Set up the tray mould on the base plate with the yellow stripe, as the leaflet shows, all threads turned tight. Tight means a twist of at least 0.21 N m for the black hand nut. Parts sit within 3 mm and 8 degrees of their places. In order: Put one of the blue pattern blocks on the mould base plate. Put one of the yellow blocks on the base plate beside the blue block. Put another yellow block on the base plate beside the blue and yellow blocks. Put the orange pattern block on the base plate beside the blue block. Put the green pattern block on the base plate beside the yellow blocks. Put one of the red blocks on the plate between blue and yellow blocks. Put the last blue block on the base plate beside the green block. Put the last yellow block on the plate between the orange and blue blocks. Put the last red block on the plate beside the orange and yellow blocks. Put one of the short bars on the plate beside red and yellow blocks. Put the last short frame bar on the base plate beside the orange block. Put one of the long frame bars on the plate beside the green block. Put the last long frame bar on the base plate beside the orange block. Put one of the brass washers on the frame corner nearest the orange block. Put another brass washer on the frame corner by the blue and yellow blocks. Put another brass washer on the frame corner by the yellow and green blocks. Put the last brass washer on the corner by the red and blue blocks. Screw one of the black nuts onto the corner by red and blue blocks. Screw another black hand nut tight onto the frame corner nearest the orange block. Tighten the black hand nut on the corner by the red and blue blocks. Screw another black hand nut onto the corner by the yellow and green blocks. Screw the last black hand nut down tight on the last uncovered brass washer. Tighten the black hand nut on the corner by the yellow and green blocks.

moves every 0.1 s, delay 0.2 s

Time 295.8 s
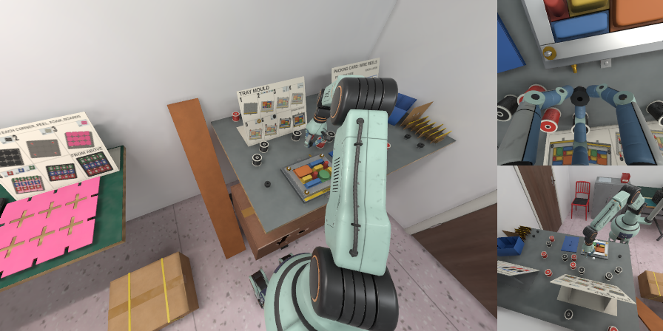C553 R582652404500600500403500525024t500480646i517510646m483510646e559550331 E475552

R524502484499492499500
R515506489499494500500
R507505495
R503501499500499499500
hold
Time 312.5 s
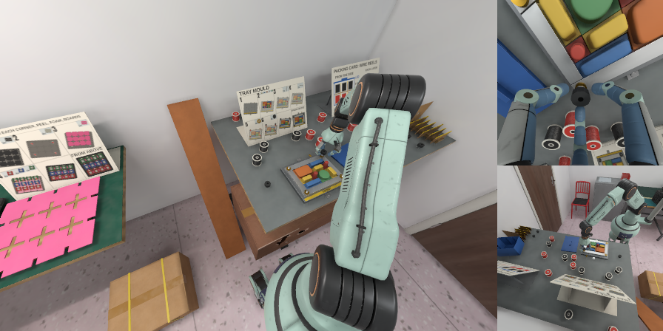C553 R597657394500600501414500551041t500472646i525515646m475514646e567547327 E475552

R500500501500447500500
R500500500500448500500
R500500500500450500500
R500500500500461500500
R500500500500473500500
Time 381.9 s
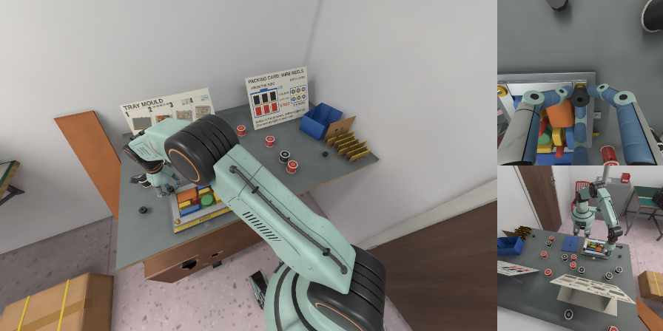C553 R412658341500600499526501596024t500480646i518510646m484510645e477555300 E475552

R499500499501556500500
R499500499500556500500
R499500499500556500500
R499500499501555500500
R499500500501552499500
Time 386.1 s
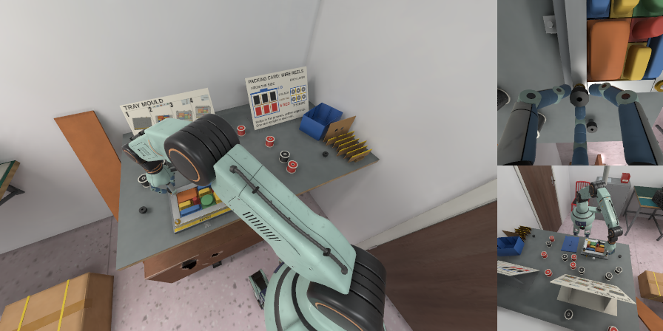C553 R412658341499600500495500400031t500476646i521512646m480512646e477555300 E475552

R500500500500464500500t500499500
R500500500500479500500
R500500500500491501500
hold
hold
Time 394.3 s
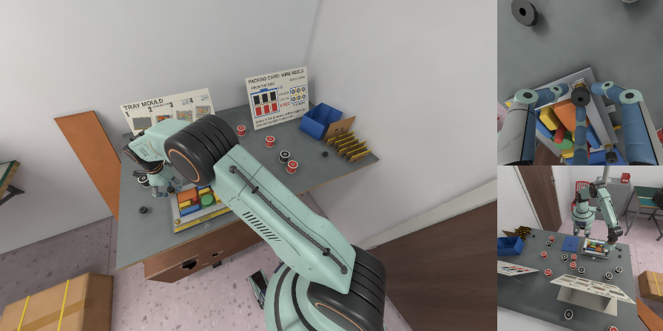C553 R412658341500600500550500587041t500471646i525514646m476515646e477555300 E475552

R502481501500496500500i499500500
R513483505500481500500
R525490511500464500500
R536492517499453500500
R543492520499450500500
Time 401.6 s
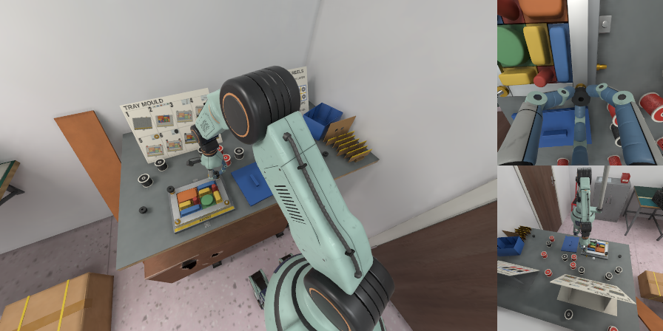C553 R460657361500600500518500598022t500483646i518509646m483510647e502538309 E475552

R501500500500515500500
R501500500500514500500t501523487i464493478m527478479
R501500500500511500500
R500500500500497500500
R500500500500493500500
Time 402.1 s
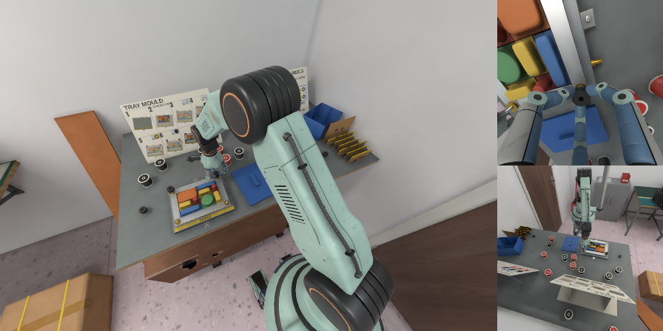C553 R460657361499600501542500591022t500483646i519508646m483510647e502538309 E475552

hold
hold
hold
R501500500500496500500t501514493i478492488m518486489
R501500500500492500500t500502499i496499499m503497499
R501500500500492500500t500498500i501501500m499501500
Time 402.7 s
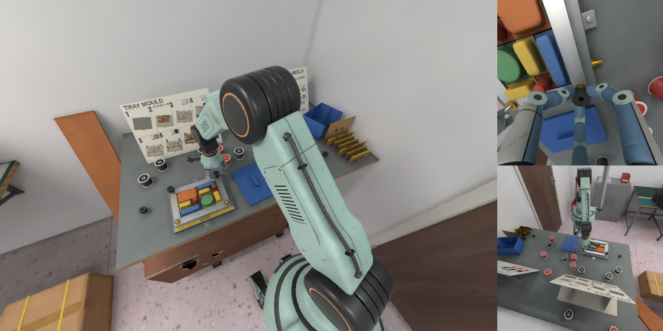C553 R460657361499600501538500592022t500483646i518509646m483510647e502538309 E475552

R500500500500494500500t500497500i503502500m497502500
R500500500500496500500t500492500i506504500m494504500
Rt500489500i508506500m491506500
Rt500492500i505504500m494504500
Rm498502500
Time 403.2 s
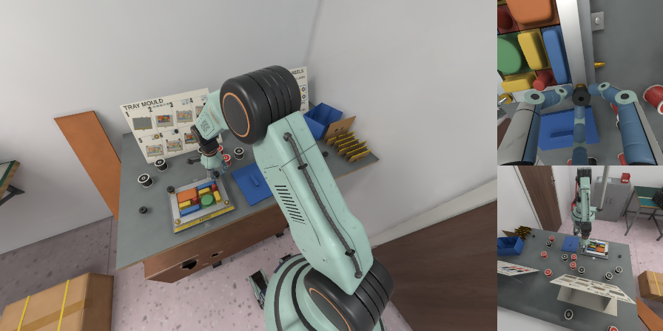C553 R460657361499600501526499597031t500478646i522511647m479511647e502538309 E475552

R500498500t500501500i499500500m502499499
R500490501t500506498i492496497m509495497
R502480504500501500500t500501500i499499500m502499500
R511470513500504500500t500506498i491495497m509495497
R521466522499508500500t500499501i502501501m497502501
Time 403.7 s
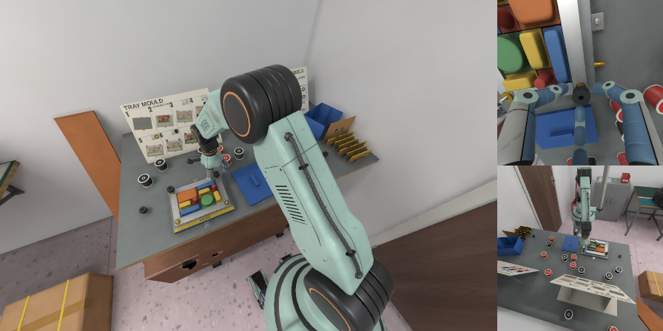C553 R460656361499600501526499597039t500472646i524514646m476514646e503537309 E475552

R533471528499511500500t500498501m497502501
R543478532500513500500
R550485532500513499500
R553491530500512499500
R555496528500511500500
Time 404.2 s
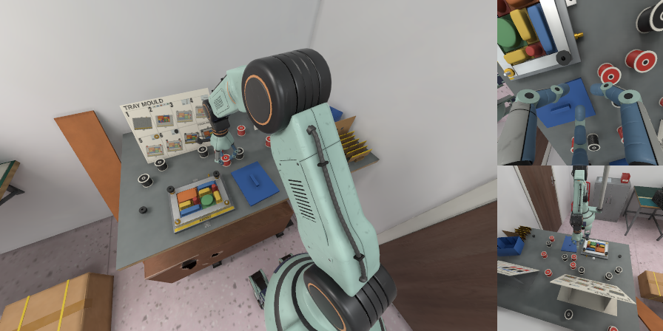C553 R474640373499600501541500591038t500472646i523514646m477513646e512532309 E475552

R555498526500511500500
R557501524500511499500
R557503522500511499500
R558504521500511499500
R558506520500510499500
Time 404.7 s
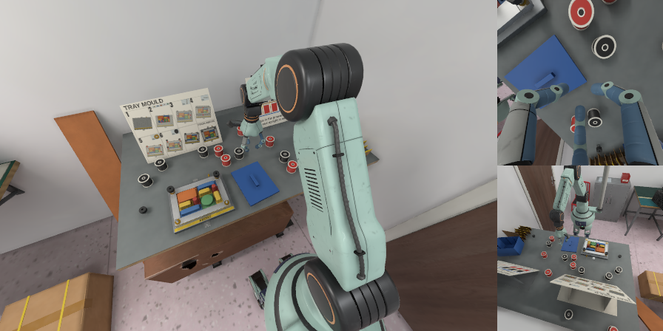C553 R504638388499600500559500580039t500472646i524514646m476514646e525532315 E475552

R558507518500510499500
R558508516500510500500
R558509515501510500500
R559510513500511499500
R559511512500511499500
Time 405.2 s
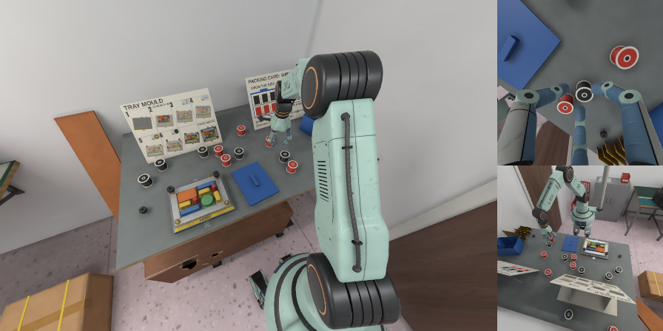C553 R537641398499600500574501567039t500472646i524514646m476514646e538537322 E475552

R559512511500510499500
R560513509500511499500
R558513507501511499500
R558514504501511499500
R558515502500512499500
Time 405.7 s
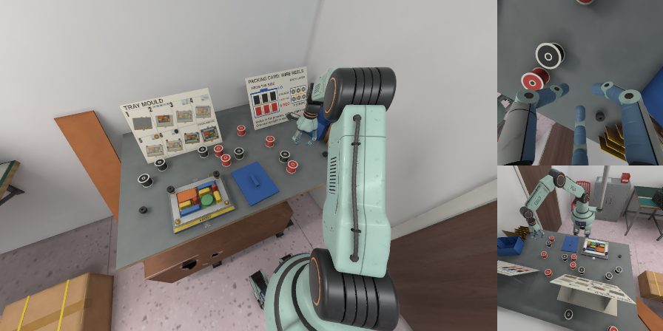C553 R570647404499600499586501550039t500472646i524514646m476514646e553545328 E475552

R554516499500512500500
R548516496500512500500
R535514493500510499500
R521512493501507499500
R510506496501504499500
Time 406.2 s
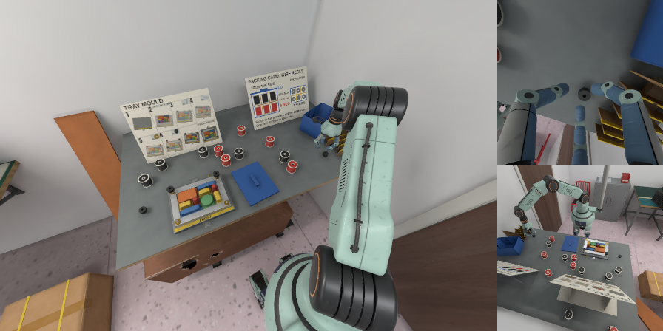C553 R600656404499600499596501530039t500472646i524514646m476514646e569556332 E475552

hold
hold
hold
hold
R498505498
R496510496
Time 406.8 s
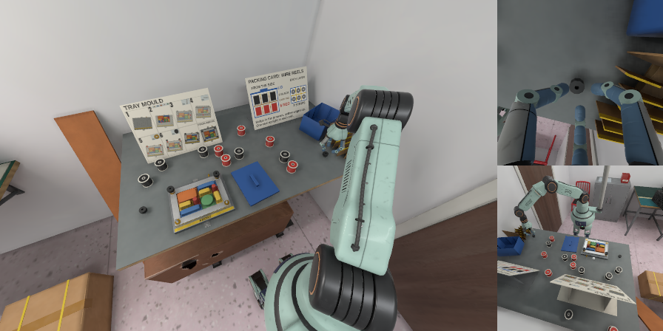C553 R606659402500600500597500523039t500472646i524514646m476514646e572558331 E475552

R497514497
R499516499500499499500
R500516499
R500511500500500500500
R500505500
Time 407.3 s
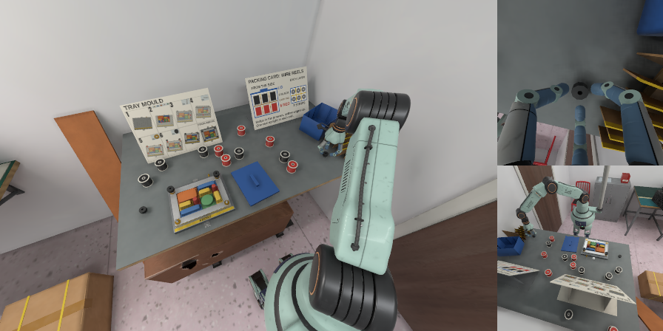C553 R605664401500600500597500523039t500472646i524514646m476514646e572559332 E475552

hold
hold
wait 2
Rt500511500i491494500m509494500
hold
Rt500502499i497499499m503498499
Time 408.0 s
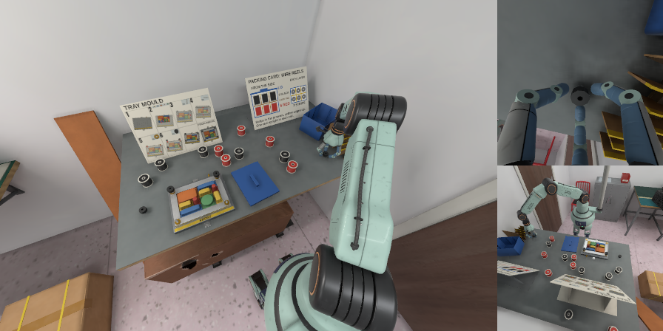C553 R605667401500600500597500523039t500472646i524514646m476514646e572561333 E475552

Rt500504497i494497497m507496496
Rt500508496i490495495m511494494
Rt500506498i493496497m508495497
hold
hold
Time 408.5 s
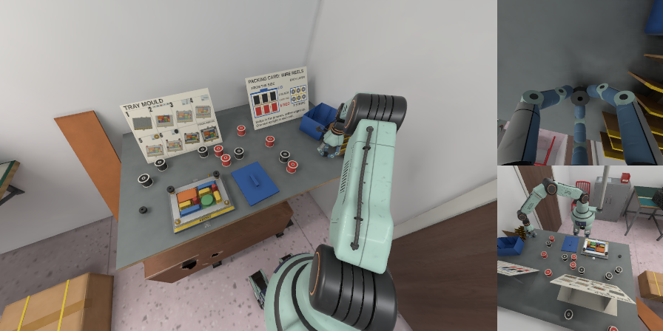C553 R605667401500600500597500523025t500479646i518510646m482510646e572561333 E475552

R499492499
R498483498500497500500m508495496
R492478495500484500500
R484478491500470500500
R474480486500460501500
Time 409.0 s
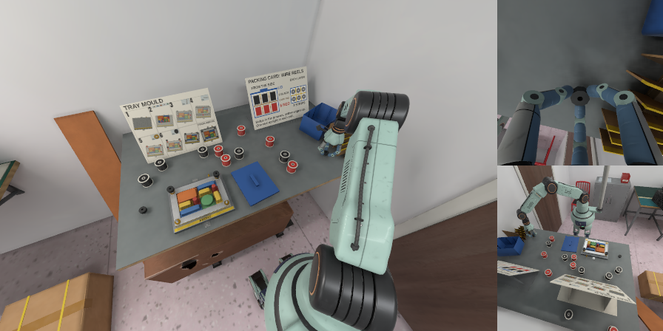C553 R604664400500600500597500525025t500479646i518510646m482510646e572558332 E475552

R467482482499454501500t500507497i492496496m509494495
R462484478499452500500t500508497i490495496m510493495
R458486475499452500500t500509497m511493495
R455489474499453501500
R453491473499452501500
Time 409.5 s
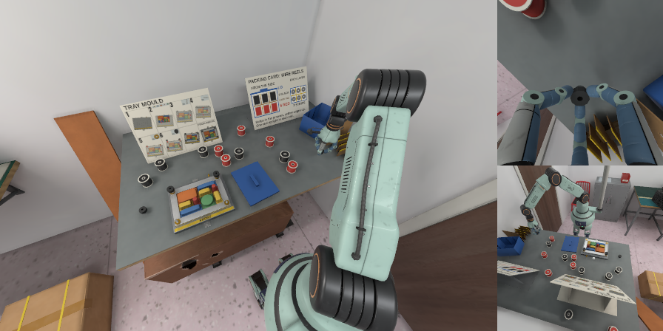C553 R590653392501600500554499584025t500479646i518509645m482510646e562543325 E475552

R453493473499454501500i490494495
R452494472499454501500
R452495472499455501500
R452496473499456501500
R452496472499456501500
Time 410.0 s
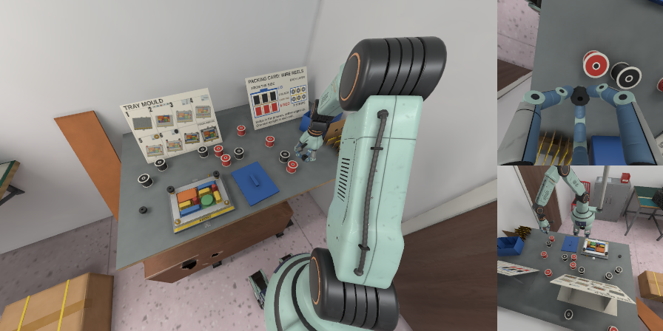C553 R564649378501600500468500595024t500480646i517510646m482510646e549529314 E475552

R451497472499456501500
R453498473499457501500
R452499472499456501500
R452500472500456501500m511492494
R452500472500456501500
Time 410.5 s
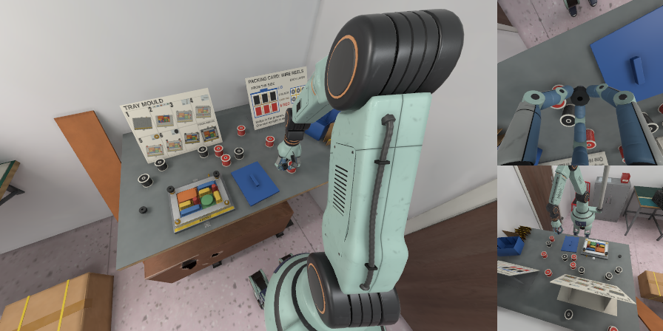C553 R537647363501600500408501540024t500480646i517509646m482510646e537521303 E475552

R451500472499455501500
R452501472499455501500
R453502473499454501500
R452503473499452501500
R455503475500453501500
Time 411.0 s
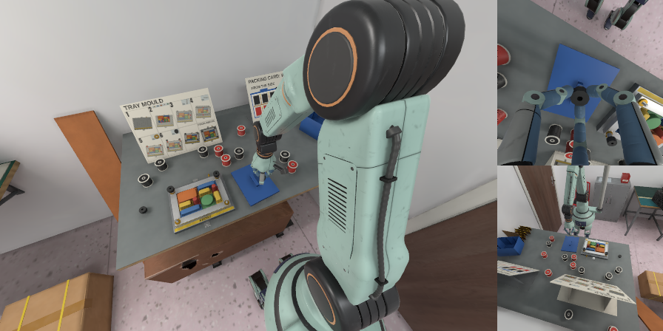C553 R510647348501600500409501458024t500480646i517509646m482510646e528517295 E475552

R456504475500452501500
R461505477499453501500
R464506479499453501500
R472506484499458501500
R479506488499463501500t500509496i491494496m510492495
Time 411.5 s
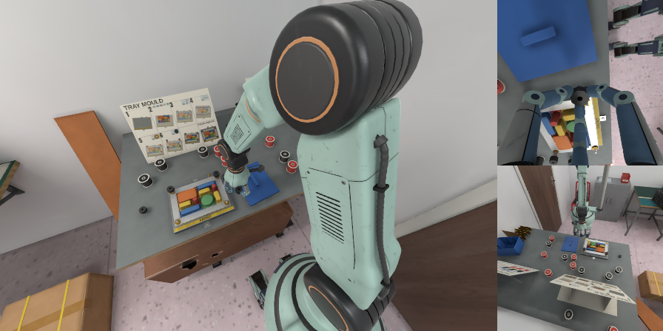C553 R486649334501600500479500402024t500480646i517509646m482510646e518518291 E475552

R486506493500472501500
R492506496500482501500
R496503498500491501500
Rt500507497i493495497m509493496
Rt500506498i495496498m507494497
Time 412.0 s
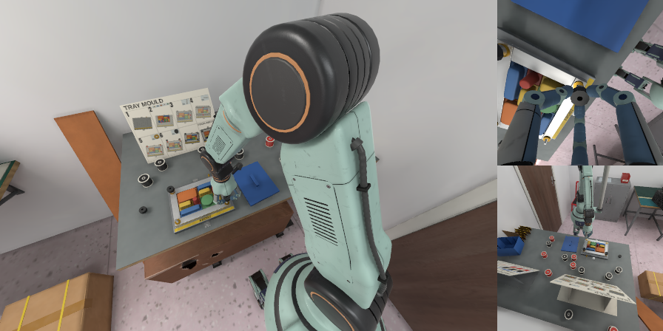C553 R475653328500600500539500408024t500480646i517509646m482509646e512520292 E475552

Rt500506497
hold
hold
hold
R500501500
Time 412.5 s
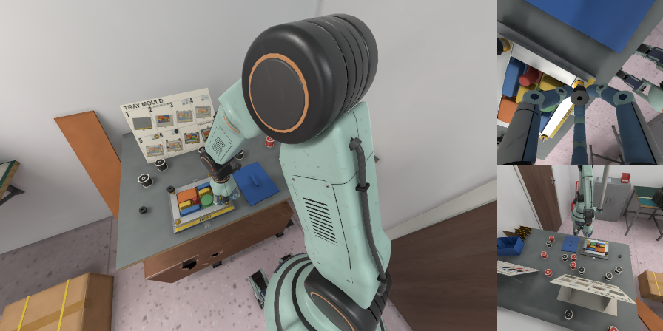C553 R475653328500600500540500408025t500479646i518509646m482509646e512520291 E475552

R499503500
R498504500
R499503500
R500503500
R500504499
R500504500
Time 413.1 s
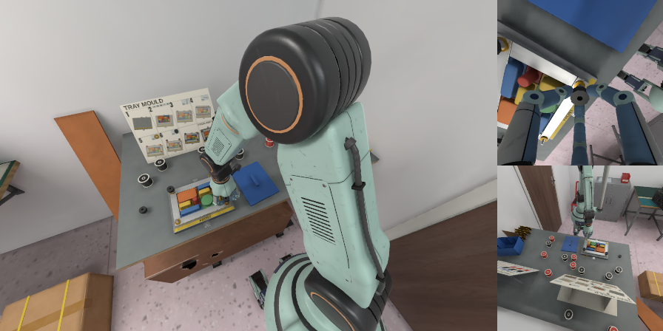C553 R474654328500600500540500408025t500479646i518509646m482509646e511521292 E475552

R500504500
R500503500
hold
hold
R500500500500525500500i494496497m508493496
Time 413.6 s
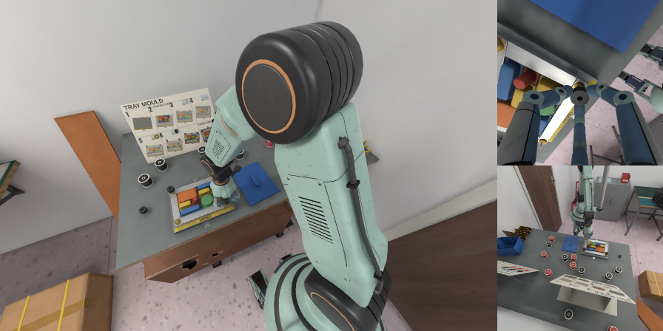C553 R474656328500600500540500408025t500479646i518509646m482509646e510522293 E475552

R500500500500549499500t500508497i493495496m509493495
R500500501500557499500i491495496m509492495
R500500501501558500500t500510496i490495495m511491494
R500500500501558500500i489494494m512490493
R500500500500557500500t500511496i488493494m513490493
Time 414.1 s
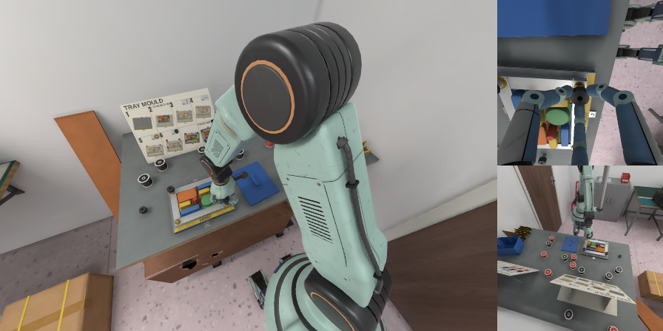C553 R474656328500600500484500401025t500479646i518509646m482509646e510522293 E475552

R500500501500557500500t500511495
R500500501500559499500
R500500500500558499500
R500500500501557500500
R500500500501559500500
